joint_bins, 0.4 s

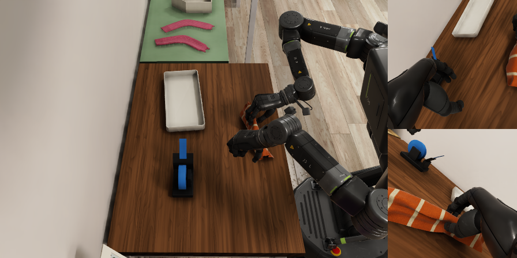R joints 99 32 -106 129 13 -82 100, 499 -32 53, 46 9 -88, 86 18 47, 11, tips 14 31 126, 24 57 126, 6 57 126, -10 42 57, -22 41 52. L joints 107 56 -85 106 83 -65 24, 545 199 138, 0 0 -100, -87 49 0, 49, tips 15 -15 124, 24 -79 126, 6 -78 125, -10 -40 66, -21 -39 59. Torso joints 182. Base. Camera 664 954 1078, 4 -68 -74, -100 -5 -1

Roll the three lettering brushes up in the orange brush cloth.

136 128 138 117 167 140 113 0 128 128 128 128 128 128 128 128 128 128 128 128 128 128 128 128 128 128 128 128 128 128 130 128 128 128 128 128 128 128 128 128 128 128 128 128 128 128 128 128 128 128
